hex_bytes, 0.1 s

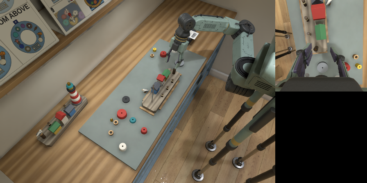R 197 848 799, -17 97 -19, -76 0 65, 58. Base. Camera 977, 0 82 57, 100 1 0

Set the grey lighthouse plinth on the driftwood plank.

6EB8157F57FD89384D5D4800800800
